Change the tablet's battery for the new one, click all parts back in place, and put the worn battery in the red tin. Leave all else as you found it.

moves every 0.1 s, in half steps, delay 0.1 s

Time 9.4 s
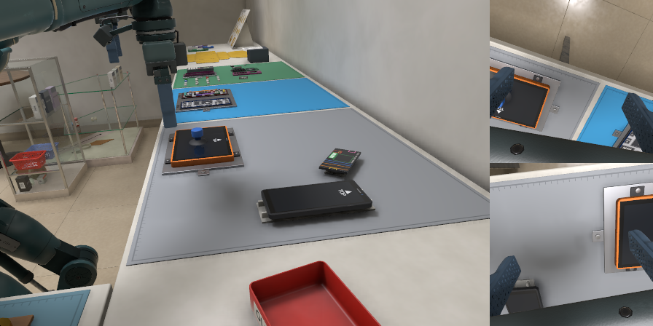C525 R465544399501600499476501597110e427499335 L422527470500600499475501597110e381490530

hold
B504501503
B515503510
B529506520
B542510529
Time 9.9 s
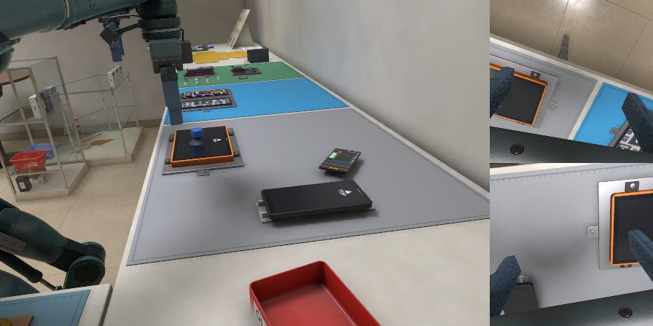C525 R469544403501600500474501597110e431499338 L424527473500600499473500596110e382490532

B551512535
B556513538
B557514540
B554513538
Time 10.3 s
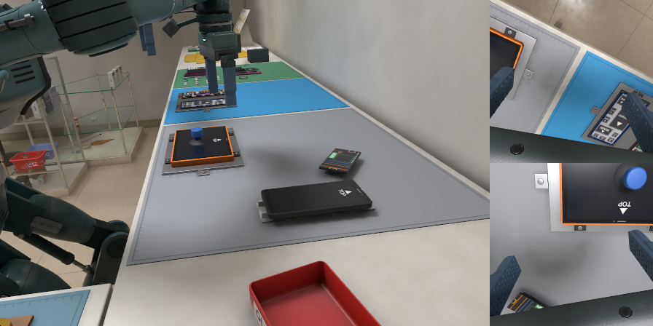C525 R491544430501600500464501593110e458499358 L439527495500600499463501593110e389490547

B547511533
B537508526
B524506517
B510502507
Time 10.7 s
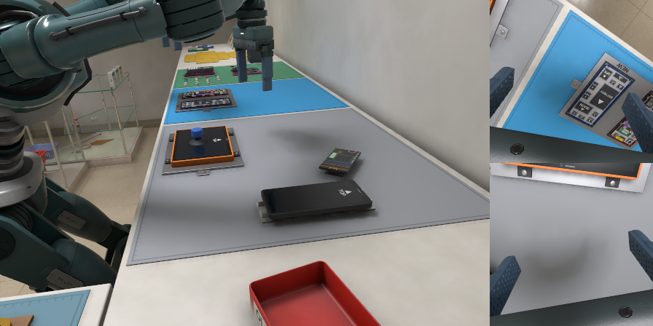C525 R507545455500600499455501589110e482499382 L449527514500600499454501589110e395490562

hold
hold
hold
hold
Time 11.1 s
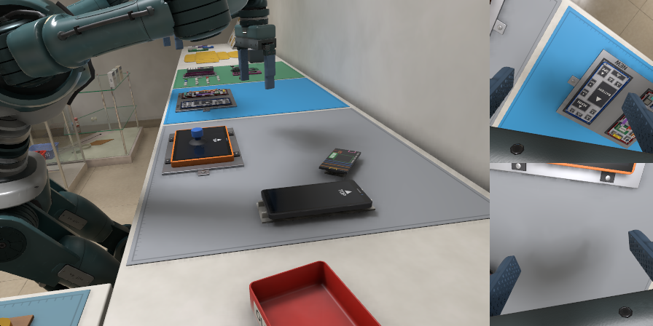C525 R507544455501600500455501589110e485499385 L449527515500600499454501589110e395490564

hold
hold
R477506494500506500460
R449514487500512500460
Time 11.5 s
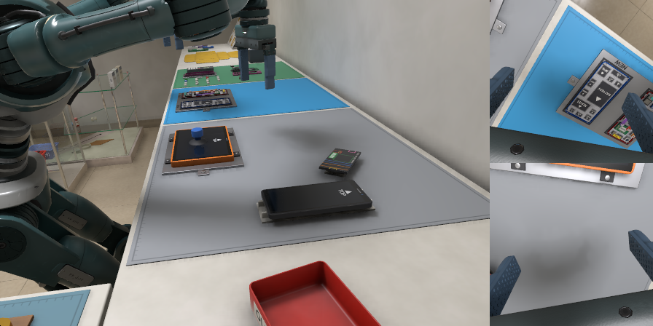C525 R507545456501600500455501589109e485499385 L449527515500600499454501589110e395490564

R424520478500516500460
R410526476500520500460
R403532476499524502465
R404536474499524502500
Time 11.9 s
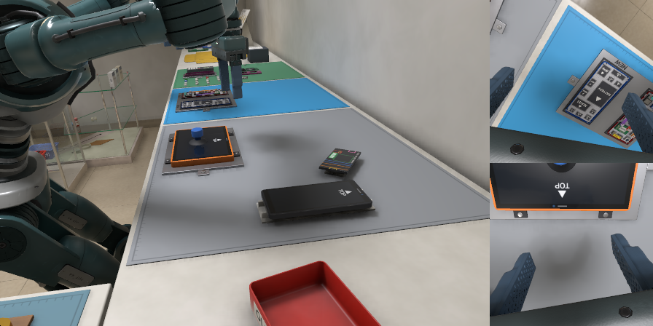C525 R489550452501600500468501595074e484501378 L449527515500600499454501589110e395490564

R410542476501524503500e494508480
R418546478501524503500
R438540482499516502500
R458530490499508502500
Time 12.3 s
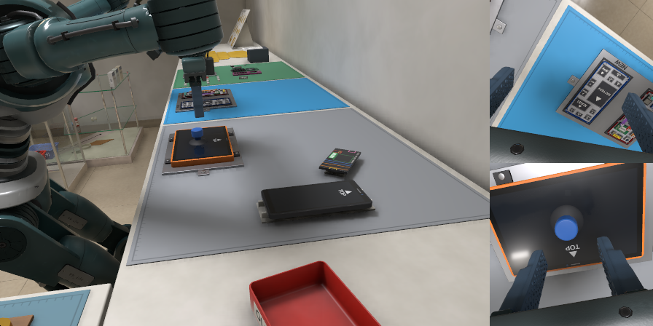C525 R470559447500600500485500599052e482503373 L449527515500600499454501589110e395490564

R478516494
hold
R500500500500500500500
hold
R502502501500500500490
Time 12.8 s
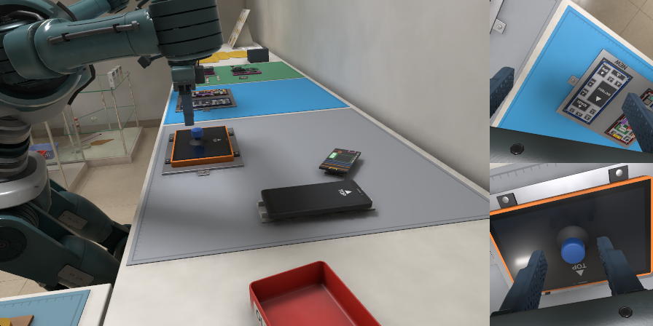C525 R466562446500600500487500599052e482505373 L449527515500600499454501589110e395490564

R511514501
R522526501500502500500
R519534502
R509534500
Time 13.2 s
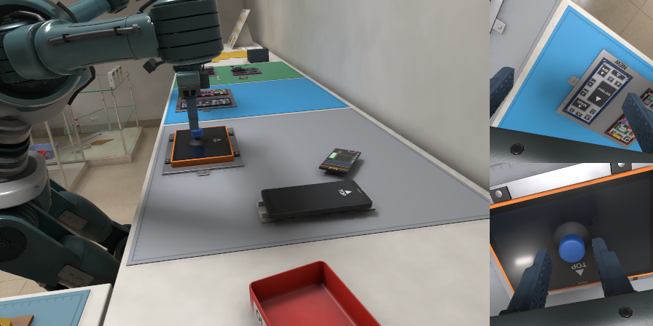C525 R469566446500600500488500599042e482506372 L449527515500600499454501589110e395490564

R503528499
R502518501
R500510500
R500502500
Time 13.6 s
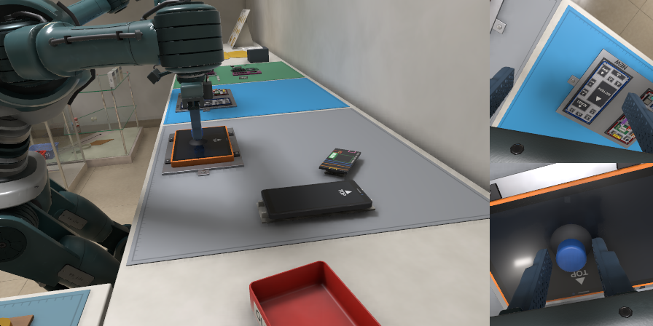C525 R470571446500600500488500599042e483509372 L449527515500600499454501589110e395490564

hold
R500500500500502500474
R500500500
hold
hold
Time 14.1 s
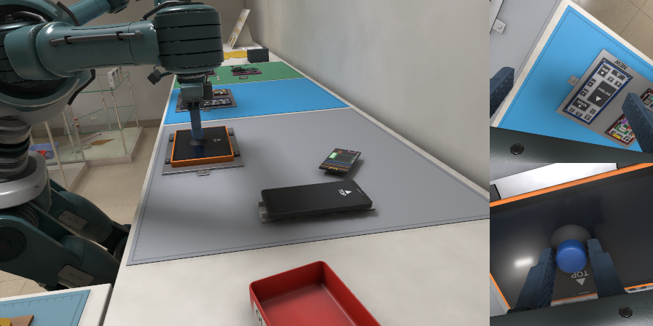C525 R470571446500600500489500599029e483509372 L449527515500600499454501589110e395490564

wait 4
R500492500
R500486500
R500476500
R502476501
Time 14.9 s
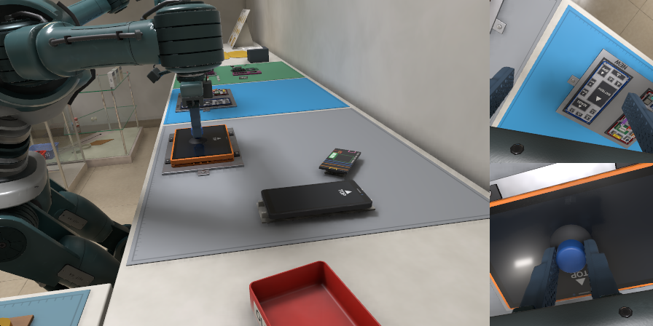C525 R470570446500600500489500599027e483509372 L449527515500600499454501589110e395490564

R505470504
R514466508e500480504
R542472524e504484515
R568484540e509492533
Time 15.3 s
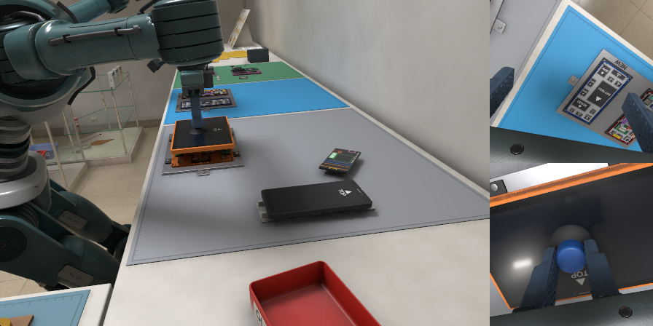C525 R472563447500600500489500599027e483506373 L449527515500600499454501589110e395490564

R581494548e511494543
R585500550
R588500549
R588500549
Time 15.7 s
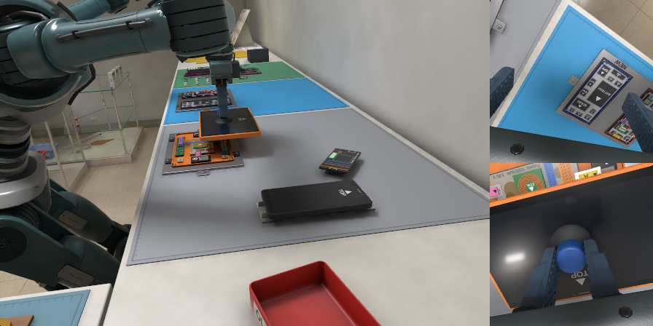C525 R488562456499600499489500599027e485505382 L449527515500600499454501589110e395490564

R589500552
R589500552
R588502549
R582508546
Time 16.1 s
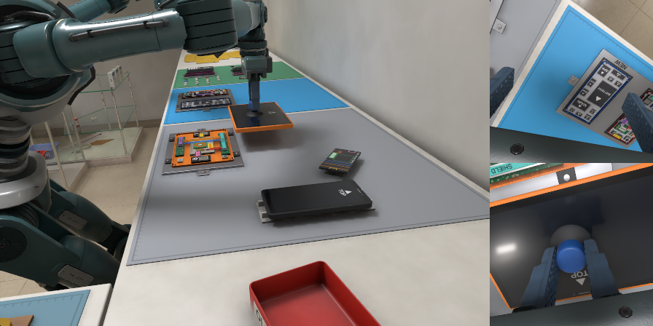C525 R508562467499600499489501599027e487506395 L449527515500600499454501589110e395490564

R561532535
R538552522
R517550510
R505536502
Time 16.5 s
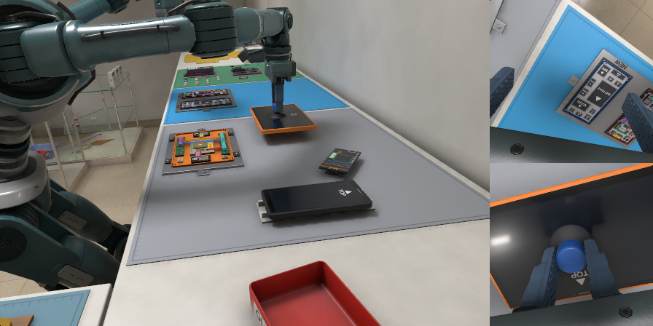C525 R522568474500600499489501599027e487510408 L449527515500600499454501589110e395490564

R500522500
R500514500
hold
R500502500502500501500
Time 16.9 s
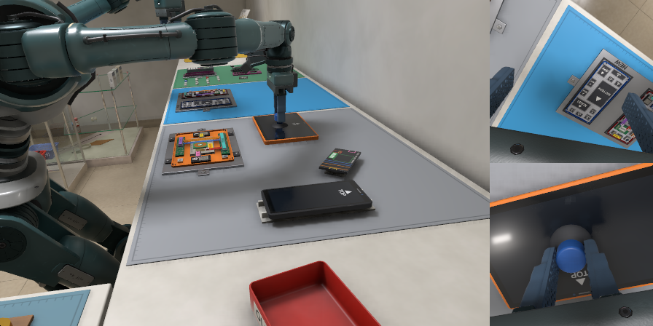C525 R522574474500600499489501599027e487513409 L449527515500600499454501589110e395490564

hold
hold
R500500500
R500500500502500501513
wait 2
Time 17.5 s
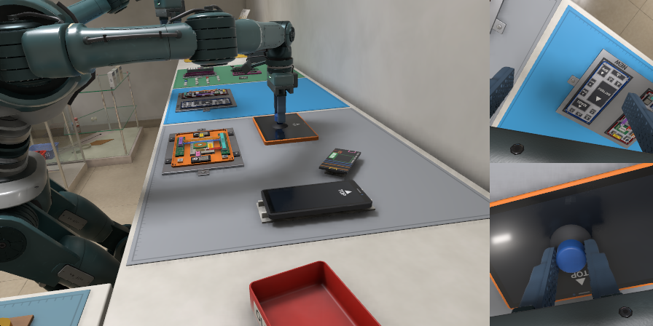C525 R522574474500600500488500599032e487513409 L449527515500600499454501589110e395490564

hold
R499498502
R500492500
R500486500500502500540
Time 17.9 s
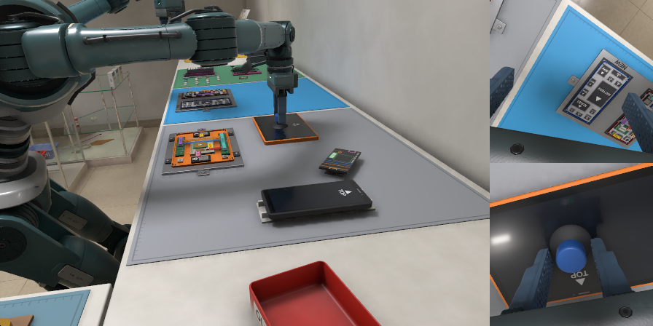C525 R522574474500600500488500599040e487513409 L449527515500600499454501589110e395490564

R500480500500508500500
R498476499500516500500
R496470498500526500500
R493466497500532500500
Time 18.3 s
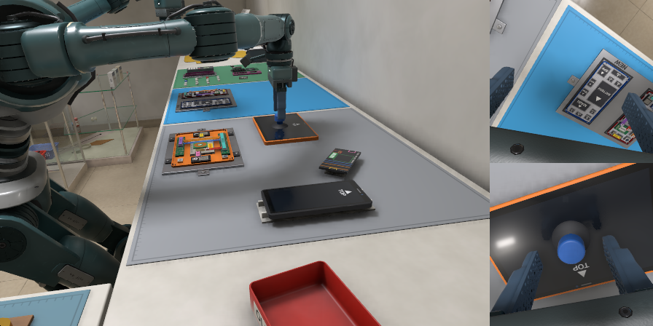C525 R522569474500600500497500600067e487511408 L449527515500600499454501589110e395490564

R482466492498536499500
R471472487498536499500e501476474
R461482484500536500500
R457492483499536502500
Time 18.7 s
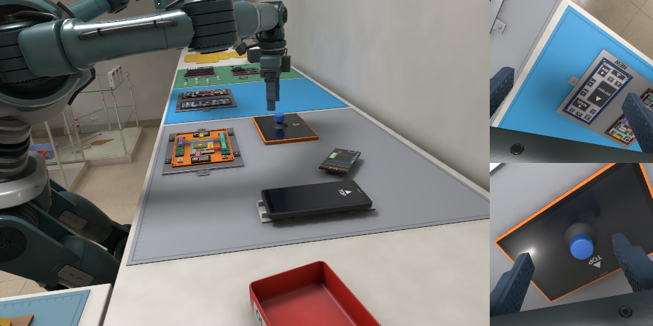C525 R517562472501600500524500597080e487507405 L449527515500600499454501589110e395490564

R456498480499536502500
R457498483500536500500
R457496483500536500500
R458496481499536502500
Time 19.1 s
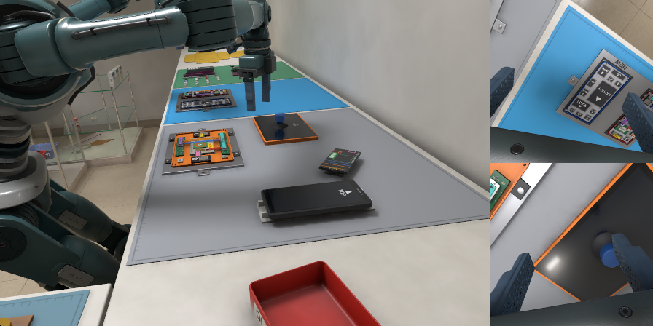C525 R508561469501600500550500587080e487505397 L449527515500600499454501589110e395490564

R456498480499536502500
R456498482499536502500
R456498482499536502500
R457498483500536500500
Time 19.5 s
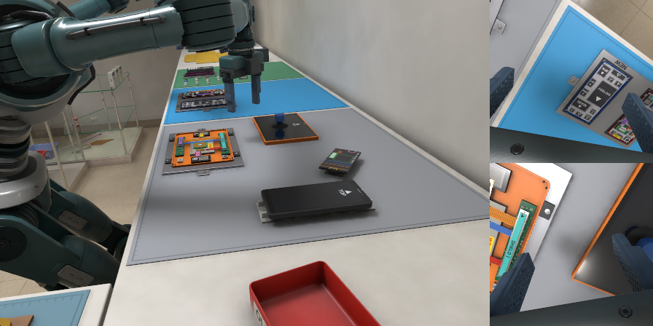C525 R498561465500600500572500570080e487504391 L449527515500600499454501589110e395490564

R457498483500538500500
R456498482499538502500
R456498480499536502500
R458498481500536500500e495486487
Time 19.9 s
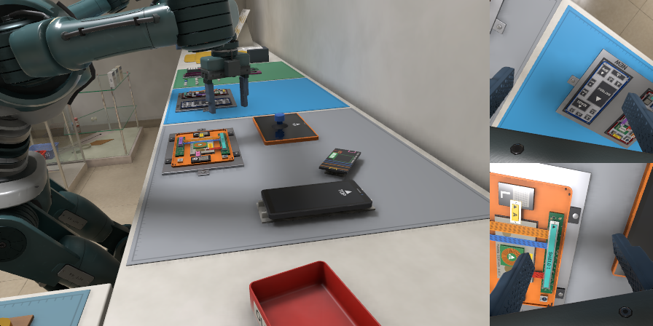C525 R488560461500600500588500547080e486503386 L449527515500600499454501589110e395490564

R457496483500536500500e496490485
R457496483499536502500e496492489
R461498484499532502500e497494488
R466498487500526500500
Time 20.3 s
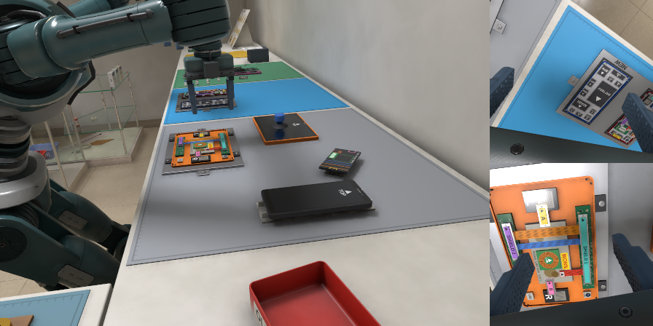C525 R479560457500600500598500521080e485501383 L449527515500600499454501589110e395490564

R473498488500516500500
R476500489
R482500492
R485498493
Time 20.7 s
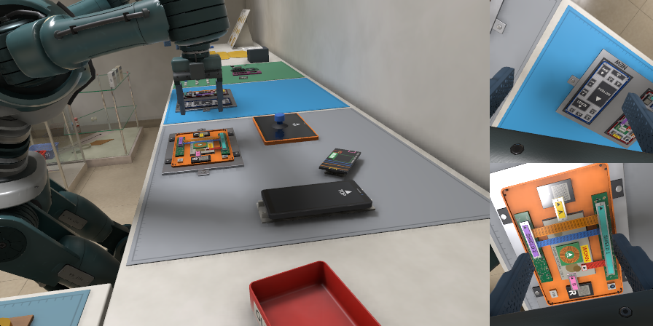C525 R473560455500600501599500512080e484501381 L449527515500600499454501589110e395490564

hold
R498500499
hold
hold
R499514488498500499462
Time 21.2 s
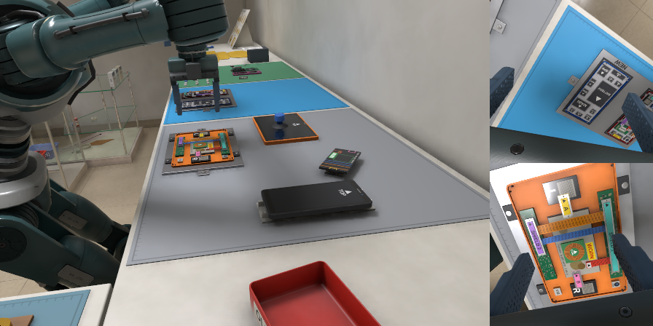C525 R471559454500600500599500512080e484501380 L449527515500600499454501589110e395490564

R501528474
R502546461500500500500
R501556459
R501556470
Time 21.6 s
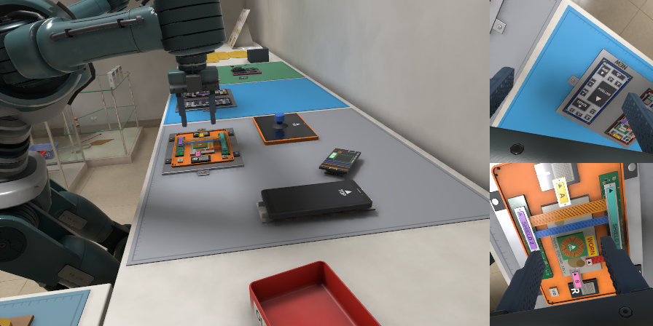C525 R471567448500600500599500512053e483504375 L449527515500600499454501589110e395490564

R502546486
R502532496
R501522498
R500516500
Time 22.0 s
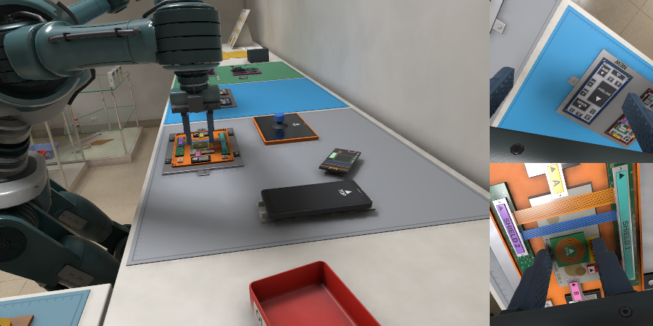C525 R471576445500600500599500512042e482509372 L449527515500600499454501589110e395490564

R500510500
hold
R500504500
R500504500500500500483
hold
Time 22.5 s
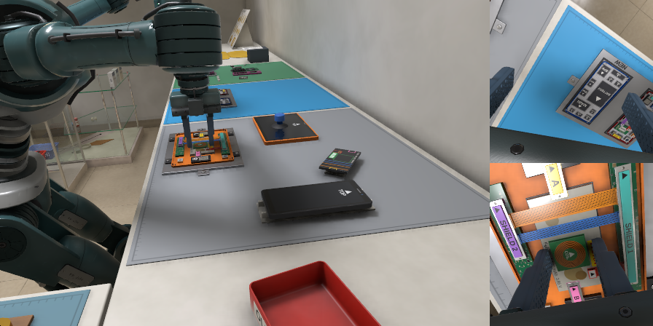C525 R471577445500600500599500512042e483510372 L449527515500600499454501589110e395490564

hold
hold
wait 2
R500496500
R501486498
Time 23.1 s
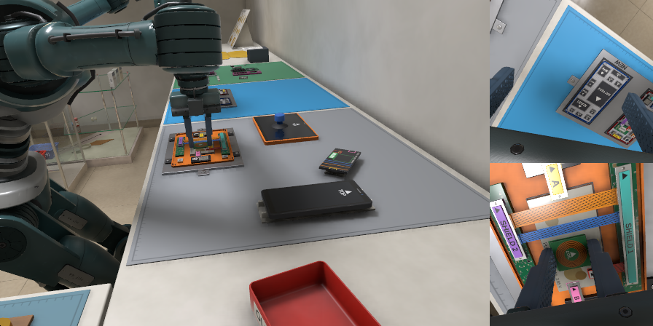C525 R471577445501600500599499512033e483510372 L449527515500600499454501589110e395490564

R508472497
R520464489
R548472472e485484467
R575488455
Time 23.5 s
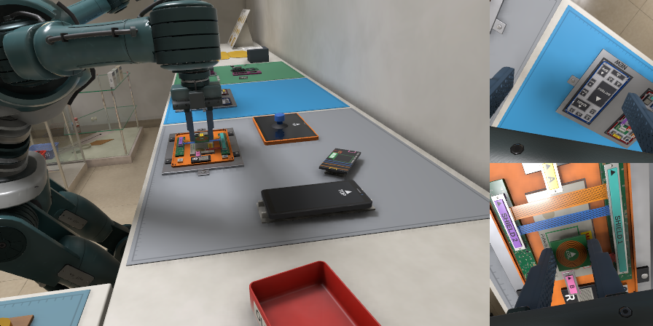C525 R473572444501600500599499512033e482508370 L449527515500600499454501589110e395490564

R590496447
R593500446
R595502447500500500500
R590506449
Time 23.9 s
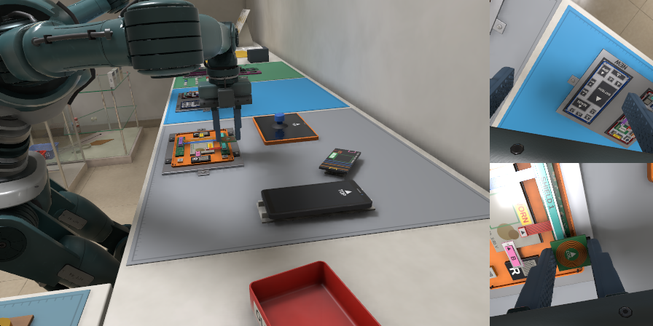C525 R492570432500600500599500512033e477508359 L449527515500600499454501589110e395490564

R568524461
R542542475
R518542489
R505532498
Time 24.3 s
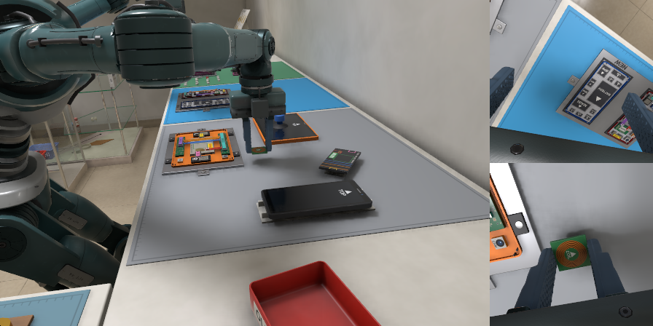C525 R506575423499600500599501512033e475510356 L449527515500600499454501589110e395490564

R499518502
R499512502
R500506500
hold
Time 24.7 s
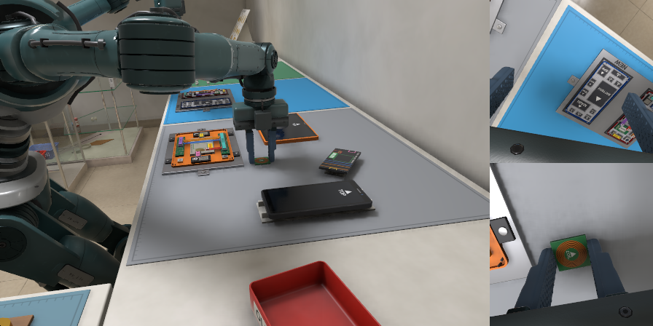C525 R507580423500600500599500512033e475512357 L449527515500600499454501589110e395490564

hold
R500500500
R500500500500500500510
R500500500500500500509
hold
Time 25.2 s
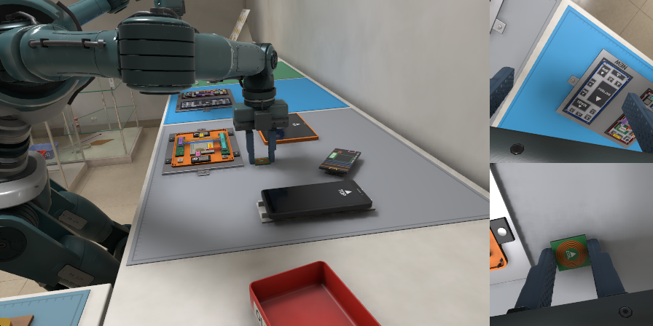C525 R507580423500600500599500512037e475512357 L449527515500600499454501589110e395490564

hold
R500496500
R500480500e497488497
R493462501e497484497
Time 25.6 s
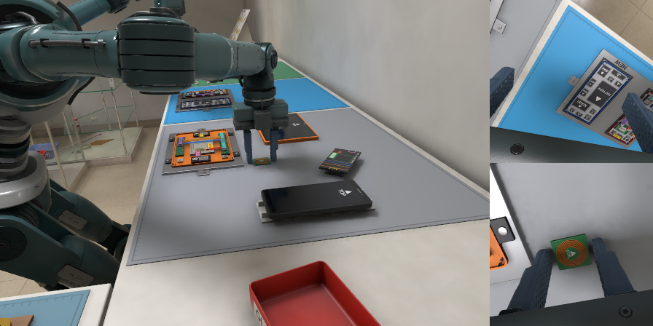C525 R507580423500600500599500512042e475512357 L449527515500600499454501589110e395490564

R466456507e493486490
R437458513500500500469e491484487
R416474516
R405492520
